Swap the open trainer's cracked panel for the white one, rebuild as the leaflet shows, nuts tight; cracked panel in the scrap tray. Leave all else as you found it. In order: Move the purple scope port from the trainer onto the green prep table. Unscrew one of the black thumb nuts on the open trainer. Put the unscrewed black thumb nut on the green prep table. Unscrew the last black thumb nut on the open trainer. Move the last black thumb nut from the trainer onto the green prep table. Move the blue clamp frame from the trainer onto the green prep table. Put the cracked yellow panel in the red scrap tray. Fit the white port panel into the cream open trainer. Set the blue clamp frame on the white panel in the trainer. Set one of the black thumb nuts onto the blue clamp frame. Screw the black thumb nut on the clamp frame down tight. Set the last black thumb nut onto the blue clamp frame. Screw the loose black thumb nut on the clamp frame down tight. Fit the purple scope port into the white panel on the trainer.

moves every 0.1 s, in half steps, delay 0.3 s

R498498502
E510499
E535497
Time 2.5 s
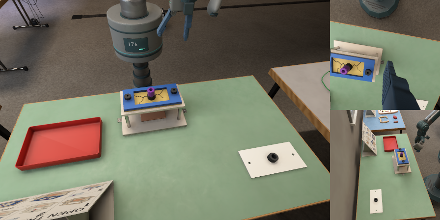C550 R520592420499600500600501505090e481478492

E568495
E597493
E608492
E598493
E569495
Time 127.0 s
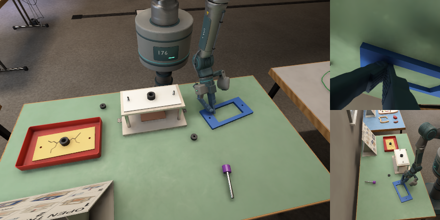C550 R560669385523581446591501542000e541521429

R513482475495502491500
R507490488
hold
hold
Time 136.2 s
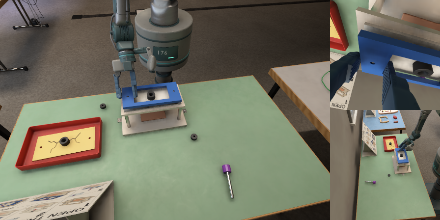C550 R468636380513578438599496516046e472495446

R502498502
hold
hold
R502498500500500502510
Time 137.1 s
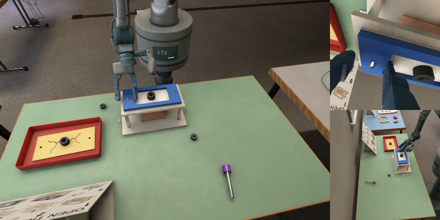C550 R468638379513578438599496516056e472496445

R490454513504496513500
R458458527512492532500
R433472536519486546500
R425490538524484547500
R427502538526482544500
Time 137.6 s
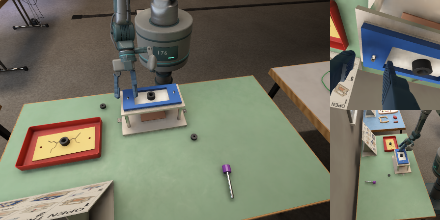C550 R467632381510579440598501517056e475490451

R437506533525484536500
R457506526520488523500
R473506518516492513500
R480506512511494508500
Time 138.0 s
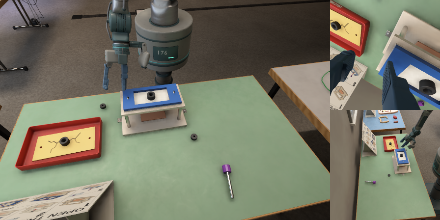C550 R452631388490587453591527531056e476487454

R480506512512494507500
R481506512510492506500
R479506511510492506500
R478506512510492506500
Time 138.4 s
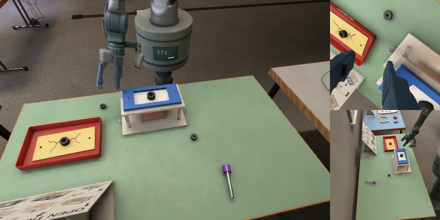C550 R447633391485591461586531540056e475488454

R483506513511492505500
R486506515513494506500
R481504511512494508500
R475510512512492508500
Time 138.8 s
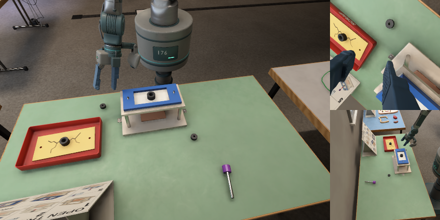C550 R442635393484593467583531547056e473489453

R475516514514490505500
R479520515516488502500
R482520514516488499500
R480520515516488500500
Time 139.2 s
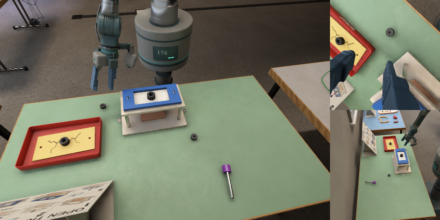C550 R438637396482595474579530554056e471491451

R480522517516488500500
R476528516517484499500
R470554521524476492500
R464572523527470484500
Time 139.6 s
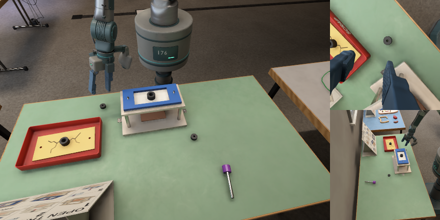C550 R434642398484597483574523564056e467495448

R470568521522474479500
R480544514511482482500
R495518509503490490500
hold
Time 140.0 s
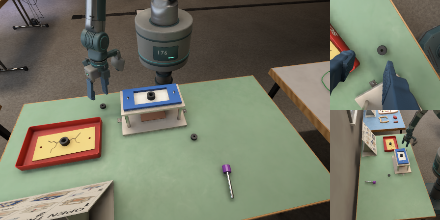C550 R427653402494600497563506578056e457507443

hold
hold
hold
R501498502
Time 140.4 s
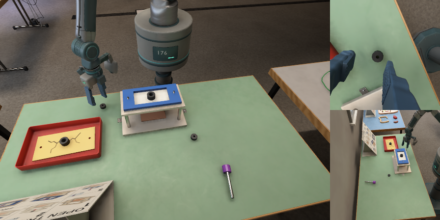C550 R426658403500600500558500581056e454510442

R501498502
R498498501
hold
R500498503
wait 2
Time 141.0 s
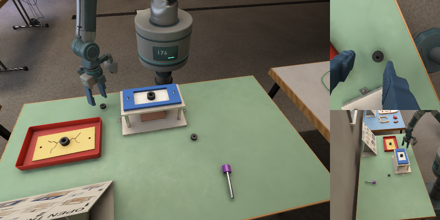C550 R425658403500600500558500581056e454510442

R501520502500500500486
R501542502
R500560500
R498556497
R499546498
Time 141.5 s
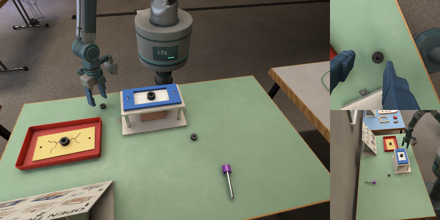C550 R425662404500600500558500581055e452513440

R499532498
R500514500
R501504502
hold
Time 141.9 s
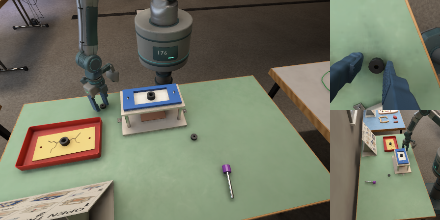C550 R425672403500600500558500581042e450521437

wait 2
R501498502501500502460
R501498502501500502460
R501498502500500500460
R501498502499500498465
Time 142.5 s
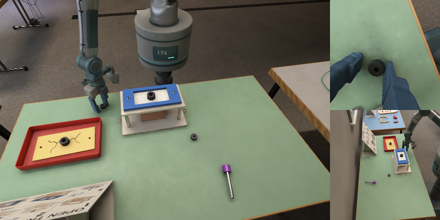C550 R425673403500600500558500581042e450522436

hold
hold
hold
hold
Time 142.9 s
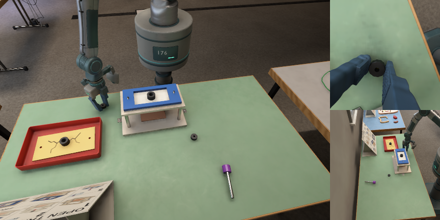C550 R425673403500600500558500581028e449522436

R501474502
R504448499500494500500
R514416495500470500500
R525400490501444502500
R532388483501426502500
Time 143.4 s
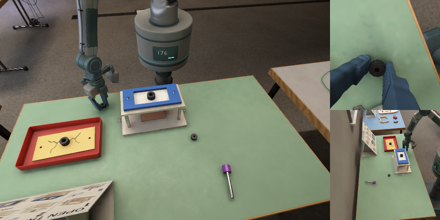C550 R425668402500600500557500582028e451519438

R539390480500418500500
R549396475499410498500
R560406469500404500500
R577422458502400500500
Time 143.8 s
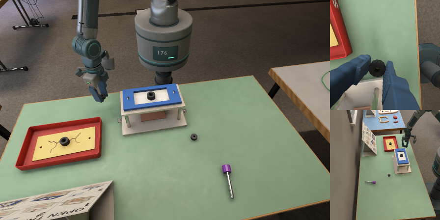C550 R430648399499600500514500599028e460504444

R589442452502398500500
R593464448501402498500
R589482451498412499500
R567504463498436499500
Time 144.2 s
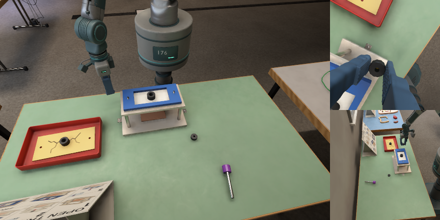C550 R444632391499600501448499585028e472495446

R540518479499458498500
R517518493499480498500
hold
hold
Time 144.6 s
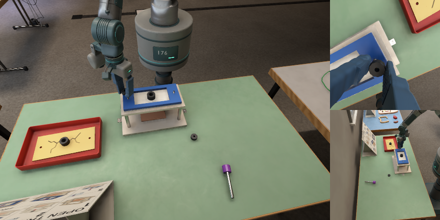C550 R458632383499600501414499552028e479496442

R501496502
hold
hold
R501500502
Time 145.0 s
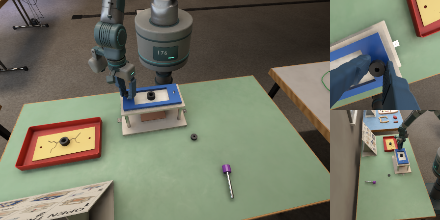C550 R458633383500600500413500549028e479496442

R501504502
R501506502
R501508502
R501510502
R501508502
hold
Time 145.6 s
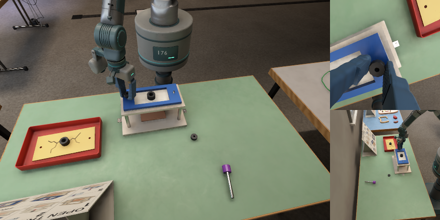C550 R458635383500600500413500549028e479497441

R501500502
hold
hold
R506500506500548500500
R511500512500594500500
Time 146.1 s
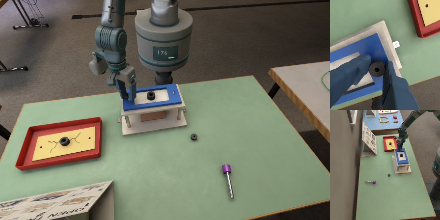C550 R458636383500600500413500549028e479498440

R514500513500620500500
R516500509500622500500
R517500506501622498500
R518500504499622497500
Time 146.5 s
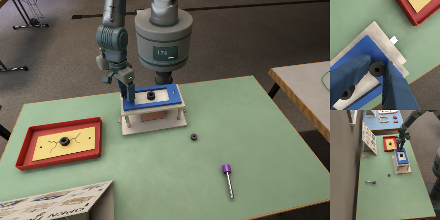C550 R459636384499600500448500585028e479497441

R516500500498622498500
R516500497500622498500
R515500493499622498500
R513500490499622498500
